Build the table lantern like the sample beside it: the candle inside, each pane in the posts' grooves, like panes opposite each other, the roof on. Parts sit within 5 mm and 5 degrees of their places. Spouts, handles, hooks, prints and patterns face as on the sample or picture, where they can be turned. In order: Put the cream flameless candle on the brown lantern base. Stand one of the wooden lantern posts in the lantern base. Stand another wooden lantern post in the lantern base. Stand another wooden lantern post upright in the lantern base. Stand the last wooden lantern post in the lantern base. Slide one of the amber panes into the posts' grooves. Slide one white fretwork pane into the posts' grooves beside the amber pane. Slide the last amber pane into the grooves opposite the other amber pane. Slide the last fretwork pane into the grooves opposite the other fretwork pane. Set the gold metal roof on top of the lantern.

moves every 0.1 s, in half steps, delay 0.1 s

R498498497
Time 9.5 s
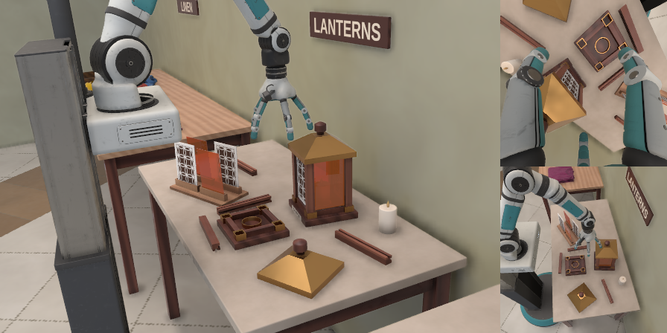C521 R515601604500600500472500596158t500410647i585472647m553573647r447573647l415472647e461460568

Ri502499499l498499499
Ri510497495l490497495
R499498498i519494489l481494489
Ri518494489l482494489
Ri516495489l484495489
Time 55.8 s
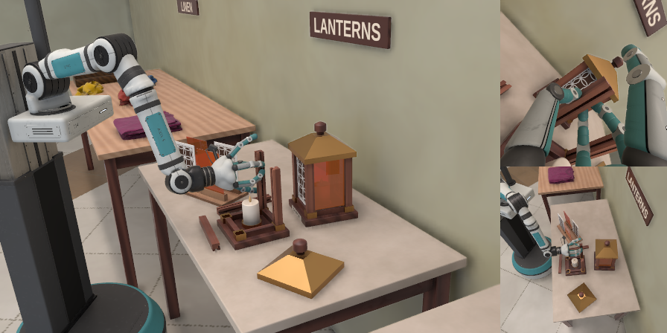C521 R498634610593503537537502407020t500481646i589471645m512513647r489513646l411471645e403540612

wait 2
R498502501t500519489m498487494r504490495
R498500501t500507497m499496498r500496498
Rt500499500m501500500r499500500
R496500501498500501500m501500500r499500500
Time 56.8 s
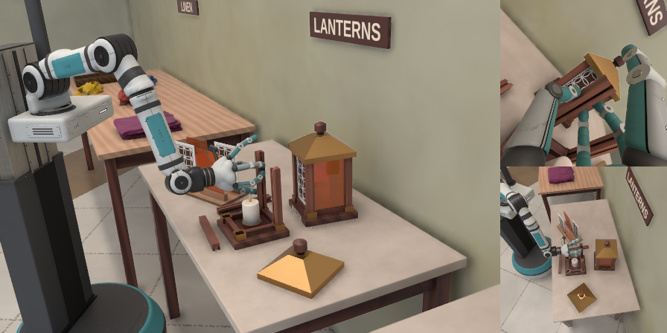C521 R498634610593504537537502407025t500478647i589471645m514515647r488515647l411471645e402540612

Rt500490499i515495491m505511499r492510499l487496492
Rt500489500i516495490m505511500r493511500l484495489
Ri514495490l486495489
Rt500497501i510497492r498504501l489496491
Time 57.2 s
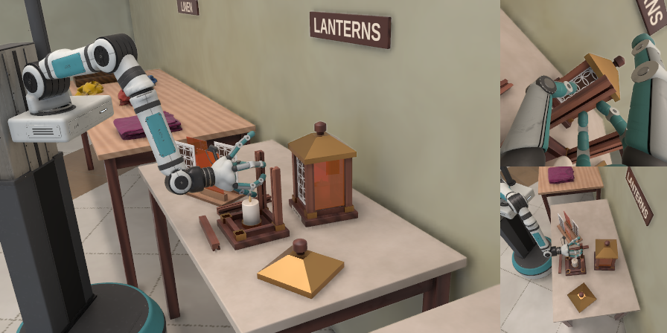C521 R498634610593504537537502407045t500469646i602467638m519523646r482523646l400468639e402540612

R498494501i507498495m500502500
R498480501l496499497
R498462501i502499498l497499498
R499446498
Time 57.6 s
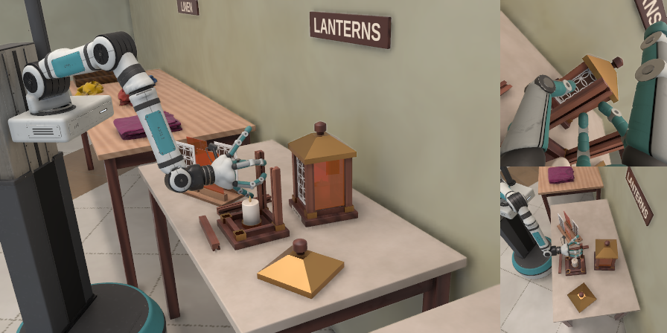C521 R498632610593504537537502407053t500466647i612464630m520527647r479528647l388464630e402539612

R501440497
R504442488
R508454480
R513480469
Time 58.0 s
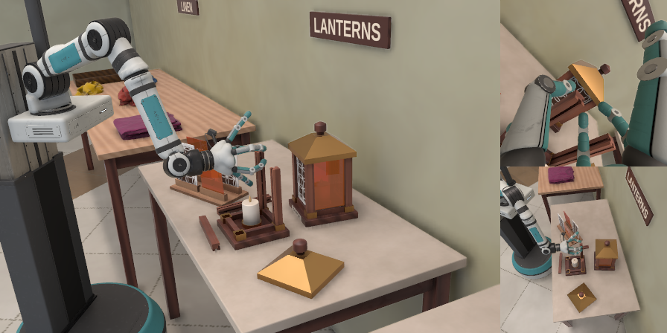C521 R499620608593504537537502407052t500466647i612463629m520528647r479528647l387463629e399529614

R515504468
R508518480
R500520493
R494524499
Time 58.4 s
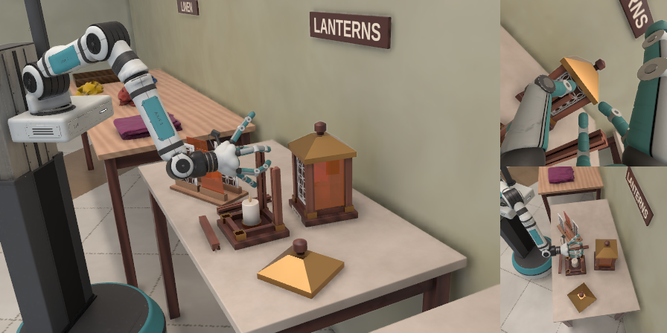C521 R502620603593504537537502407053t500466647i612463629m520528647r479528647l387463629e399531612

R494528499
R497528499
R497526499
hold
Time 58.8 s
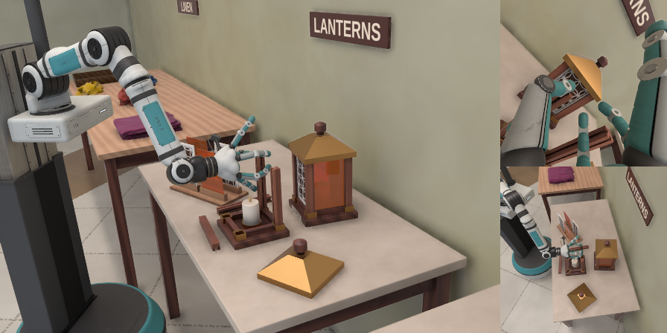C521 R502623602593503537537503407053t500465647i612463629m520528647r479528647l387463629e400535611

Rt500501499
R497522502
Rt500502499
R497520502
R498512504
R499502506t500503500
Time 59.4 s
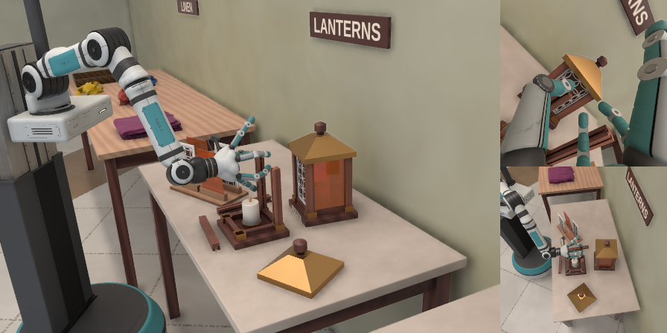C521 R502623602593503537537504407054t500464647i612463629m520528647r479528647l387463629e400536610

R499490506
R495480503t500503500
R484476506
R474478508496504501500t500499500
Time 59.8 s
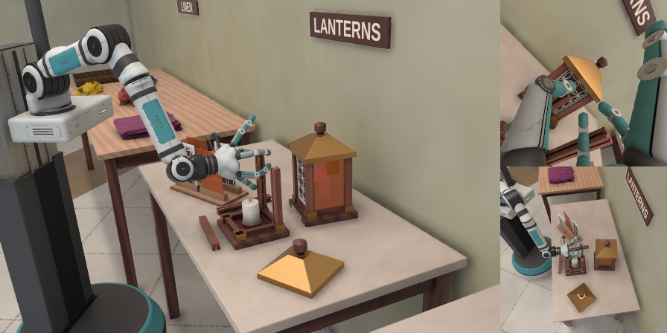C521 R502622603593504537537503407052t500467647i612463629m520528647r479528647l387463629e399532611

R469486511488512508500
R471494514484520516500
R474500515479524519500
R475506517477522520500
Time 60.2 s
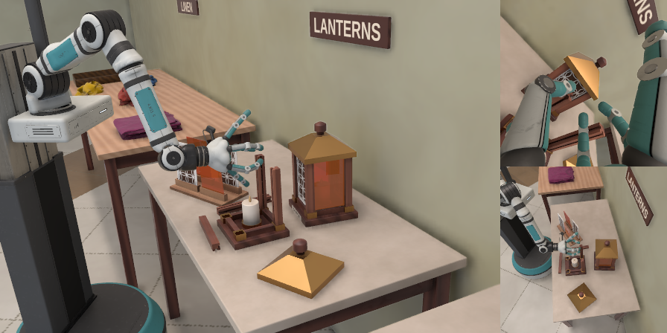C521 R497619604595510530531499405052t500466647i612463629m520528647r479528647l387463629e396522615

R475512517477518523500
R477516516477516523500
R480516516477514523500
R481518518476512526500
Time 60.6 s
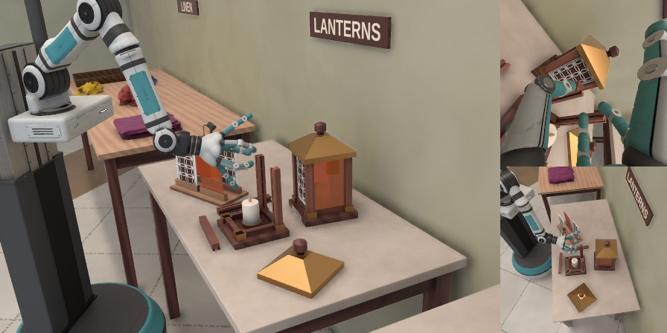C521 R491622608595531510516484403052t500466647i612463629m520528647r480528647l387463629e394511623

R481520518476512526500
R481522518477510527500
R482524517478508529500
R484524516480506531500
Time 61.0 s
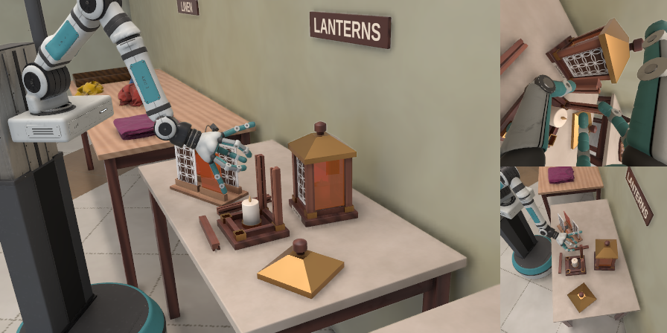C521 R487628611587549495512469406052t500466647i612463629m520528647r480528647l387463629e393505632

R482526517481504532500
R481528518485502534500
R482530519492500534500
R482532519497500536500
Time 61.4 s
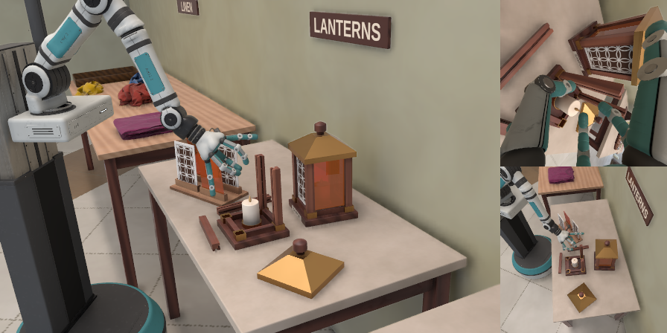C521 R483634614572567485518460410052t500466647i612463629m520528647r480528647l387463629e393502639

R482534519500498536500
R482534519504498535500
R485536520507498536500
R483536518510496537500
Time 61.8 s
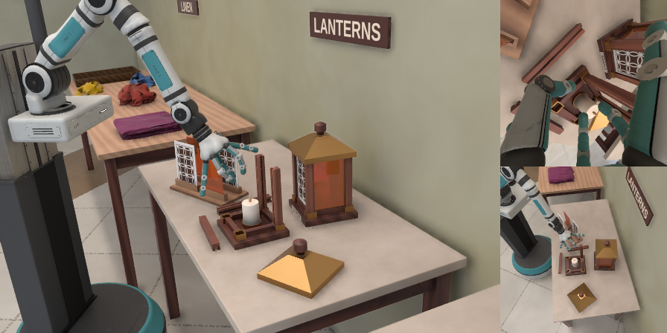C521 R479643619552584485529466411052t500466647i612463629m520528647r480528647l387463629e395503642

R485538517510496537500
R487536516511498534500
R488538518517496532500
R489538517523496528500
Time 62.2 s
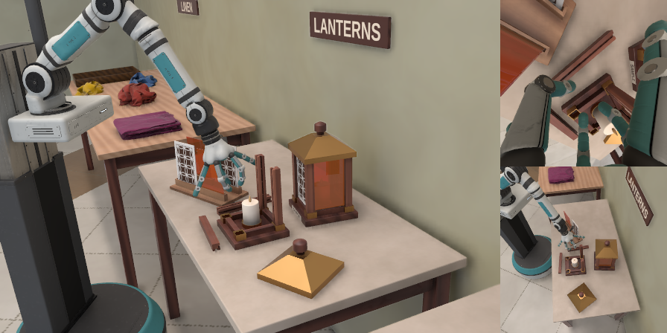C521 R476651623531595492538480410052t500466647i612463629m520528647r480528647l387463629e400509642

R494536513529496522500
R495536511530496516500
R496544508520498508500
R496546505509500503500
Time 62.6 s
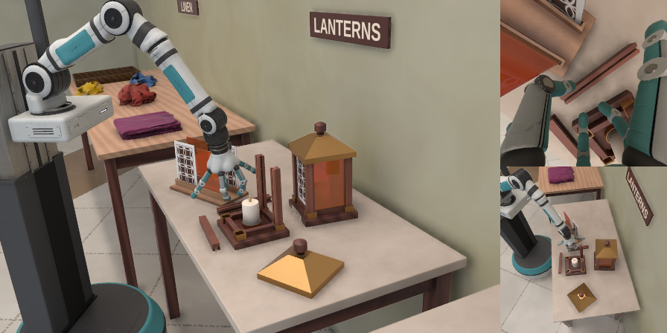C521 R474660627511599513543507410052t500466647i612463629m520528647r480528647l387463629e405519638

R498526501
R497506499
hold
hold
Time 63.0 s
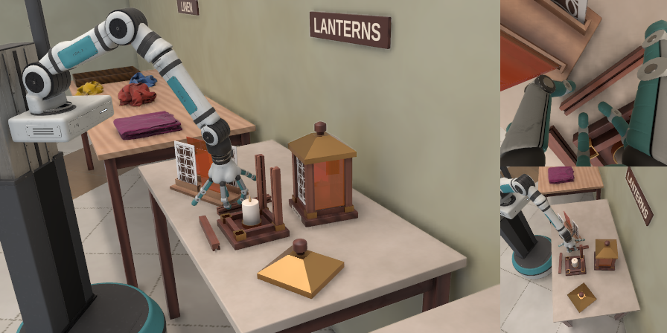C521 R473667628509598517542512410052t500466647i612463629m520528647r480528647l387463629e408524636

R501514497t500502500m499498500r502498500
R501530497500498500500t500506500m497495500r504495500
R499532498t500509500m495493500r506493500
R499524498t500510500m494491500r507491500
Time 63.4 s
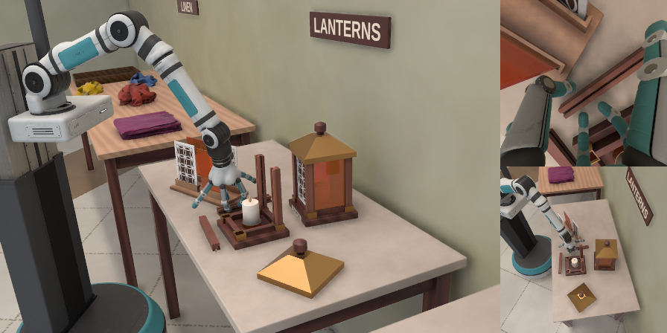C521 R474670628509598517543512410048t500468647i612463629m519526647r481526647l387463629e409527636

Rt500511500m493491500r507491500
R496502498t500511500m493490500r507490500
Rt500504498i500500501m498497498r502497498
Rt500509494i497501503m495493495r505492495l503501502
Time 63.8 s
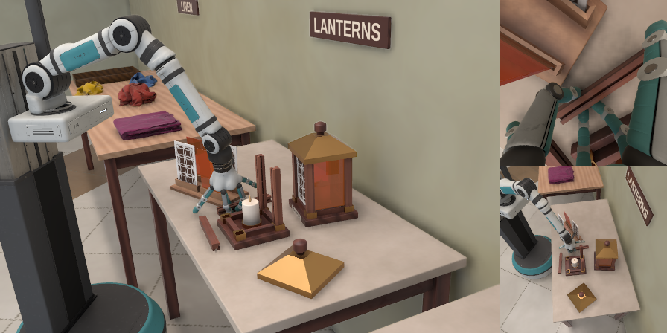C521 R474673628509598517543512411024t500481647i612463629m512517647r488516648l387463629e410530635

Rt500517489i494502505m492488491r508487491l505502505
Rt500520487i492503507m491486490r509485490l506502505
Ri494502505m493486492l506502505
Rt500520488i496501503m496486493r506486491l508502506
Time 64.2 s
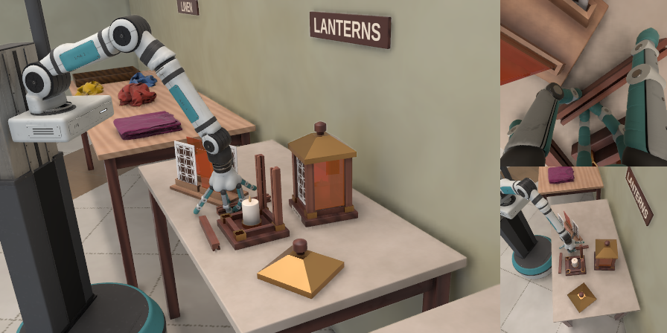C521 R473673628509598517543512411018t500482645i605466636m507515644r492515645l390465632e410530635

Rm498486494r505485492l505501503
Ri498501501r504485492
R500494500
R500480500
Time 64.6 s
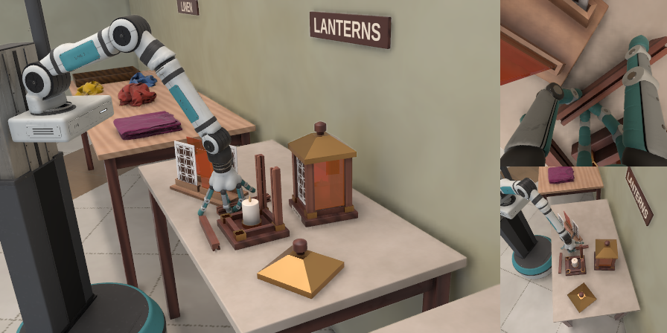C521 R473673628509598517543512411018t500482645i600467640m507515645r492515645l402468641e410530635

R499462498498498501500m499485493r503484492l497500498
R497450492488492503500
R500444486478484507500
R501444480473480511500
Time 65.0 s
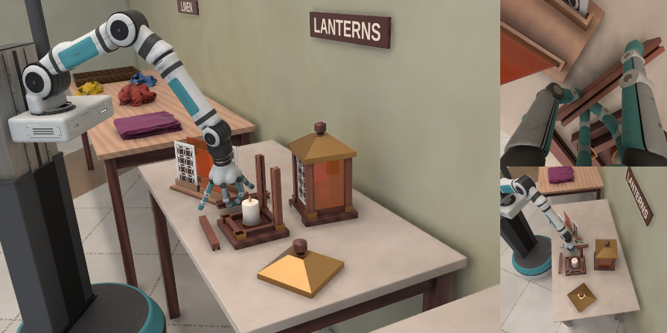C521 R474667627507599514545509411018t500482645i595469643m508514645r492514645l404469643e408525637

R503448472471478510500m499485493r501484492
R501452468471478510500
R501452468471478510500m500484493r501483492
R502452467469478511500
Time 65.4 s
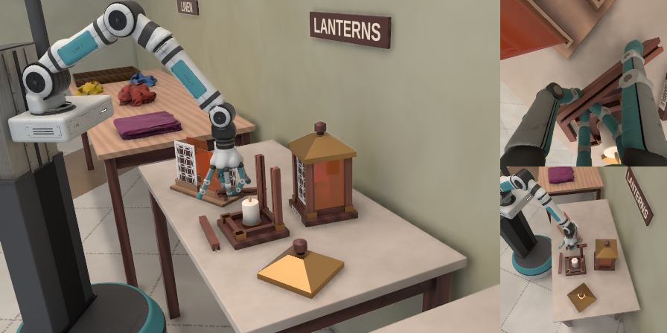C521 R474656621499600493559495419018t500482646i595469643m508514645r492514645l404469643e406519642

R502452467469478511500
R501454466472478512500
R501454466472478512500m501485493r500484492
R501454466469478511500
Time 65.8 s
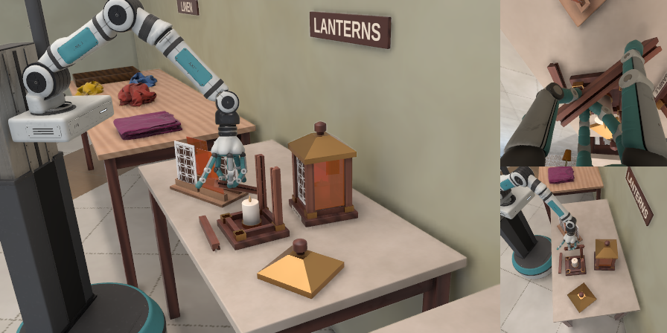C521 R474646613494595471573484433018t500481646i595469643m509514645r492514645l404469643e405515645

R501456466469478511500
R501456466471478510500t500521487m501485493r499484492
R503456464471478510500
R502456463471478510500
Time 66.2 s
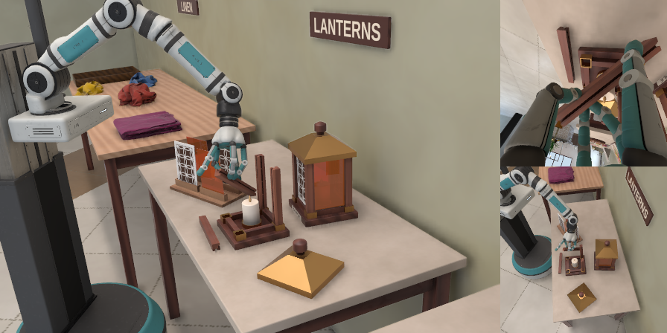C521 R475636605493586449584478451018t500481646i595469643m509513645r492514645l404469643e404513648

R502458463471478510500m502485494r498484493
R502458463471478510500
R502458463469478511500
R503458462469478511500
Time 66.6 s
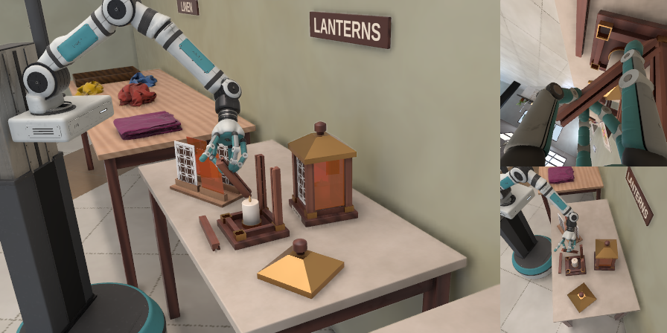C521 R476626597497572431593476471018t500481646i595469643m510513645r491513645l404469643e403512650

R503460462471478510500
R502460460471478510500
R502458460471480510500
R502460460471478510500m502485493r497484493
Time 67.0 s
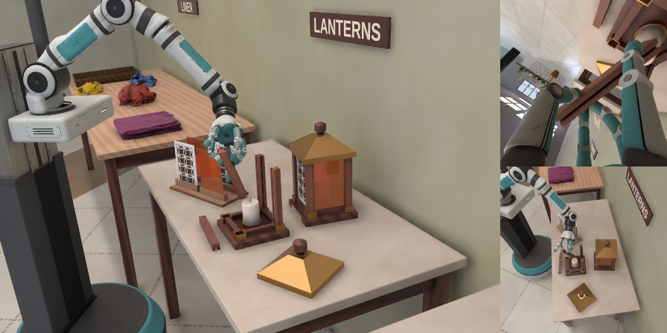C521 R477618589503557418597479490019t500481646i595469643m510513645r491513645l404469643e403511650

R501460458471478510500
R501460458471478510500
R501460458471478510500
R501462458471478510500
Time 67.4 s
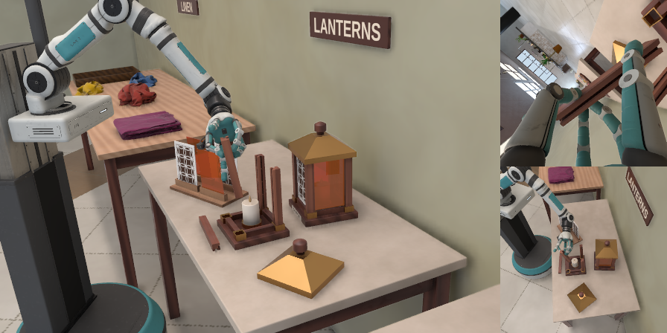C521 R479608579515536408599489512019t500481646i595469643m510514645r490513645l404469643e401509648

R503462455471480510500
R507464442477484506500
R507476438486490504500
R503524472492494503500t500522486m502485494r497484494
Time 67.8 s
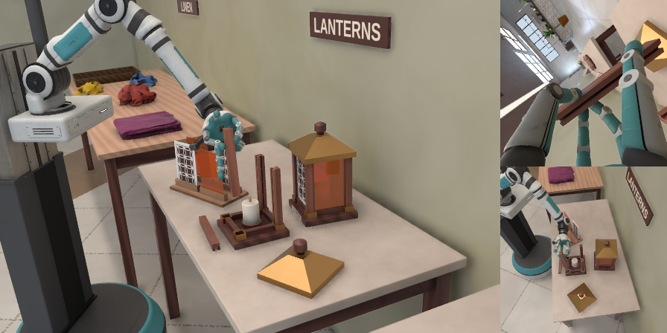C521 R481600568527519406596500528019t500481646i595469643m511514645r490513645l404469643e400509643

R498576516
R495600539
R495598542
R494582531
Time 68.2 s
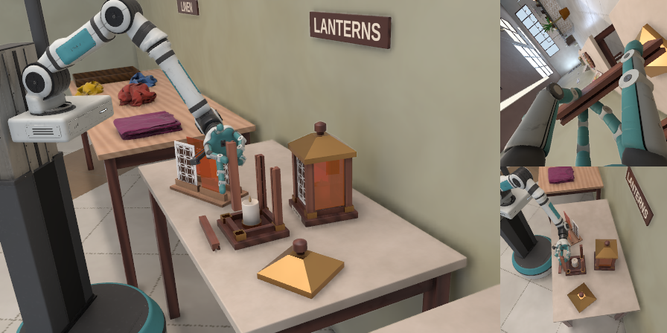C521 R481609567530516406595502530020t500481646i595469643m511514645r489513646l404469643e406518641

R495562518
R496546508
R497532502
R497516499
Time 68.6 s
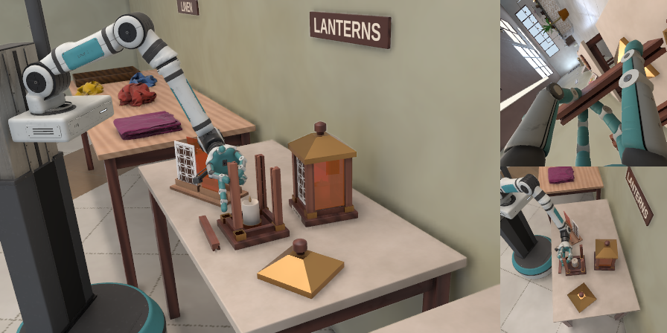C521 R481627573530516406595502530020t500481646i595469643m511514645r489513646l404469643e412529643

hold
hold
hold
hold
R498498497
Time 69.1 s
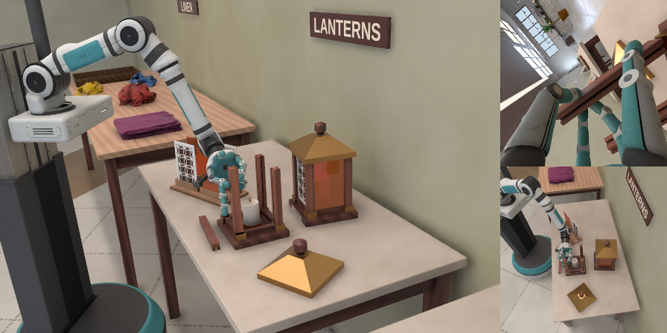C521 R481629573530516406595502530020t500481646i595469643m511514645r489513646l404469643e412531643

Rr499484493
hold
hold
R497500499503500501500
R500504500504498499500
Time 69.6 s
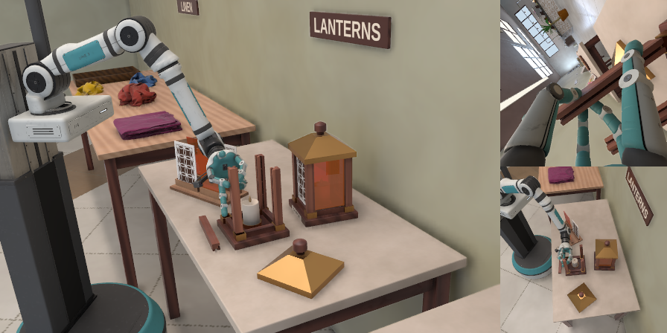C521 R481630573530516406595502530020t500481646i595469643m511514645r489513646l404469643e412531643

R500504500504498499500
R500504500506498501500
R500504500
R497506499
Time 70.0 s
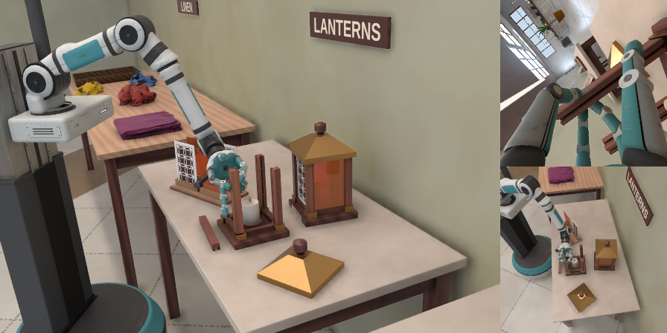C521 R481631573531520407595501532020t500481646i595469643m511514645r489513646l404469643e412530642

R497508499
R497508499
R497512499
R497514499
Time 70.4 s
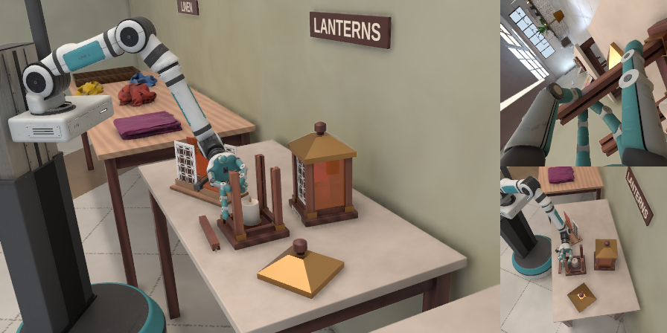C521 R481633573531520407595501532020t500481646i595469643m511514645r489513646l404469643e412531642

R497512499t500522485m502485494r500485493
hold
hold
hold
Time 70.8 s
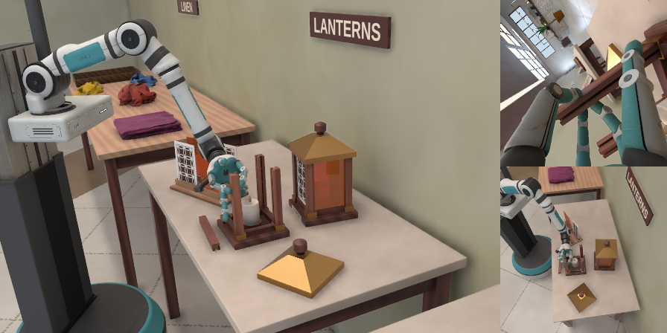C521 R481634573531519407595501532020t500481646i595469643m511514646r488513646l404469643e413533642

R497500499t500512494i502499499m499493497r501493497l498499499
R499498498t500500501i501500500m499500500r500499500l499500500
Rt500499500m500501500r499500500
R496498498502500499500m501500500r499500500l501500500
Rt500500499m502500500r499500500
